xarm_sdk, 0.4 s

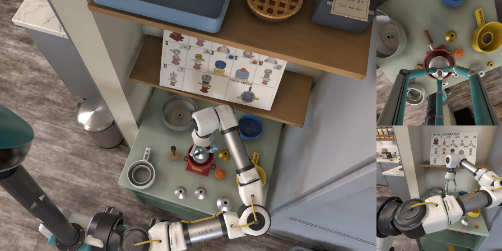R 492 -334 192, -4 0 -100, -86 -50 3, 19, tips 0 -14 199, 14 9 198, -14 9 199. Base. Camera 84 -379 1474, 37 9 -93, 23 -97 0
arm.set_servo_cartesian([491.8, -334.1, 192.0, 178.1, 1.3, -59.9])
arm.set_gripper_position(91)
arm.move_thumb(0.0, -14.1, 198.9)
arm.move_index(14.5, 8.5, 198.4)
arm.move_middle(-13.8, 8.6, 199.0)
base.move(0.0, 0.0, 0.0)

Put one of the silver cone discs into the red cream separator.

arm.set_servo_cartesian([492.0, -333.9, 165.4, 178.3, 1.3, -59.9])
arm.set_gripper_position(18)
arm.move_thumb(0.0, 1.4, 193.4)
arm.move_index(-4.0, -2.4, 191.8)
arm.move_middle(5.9, -3.8, 191.0)
base.move(0.0, -0.2, 0.0)
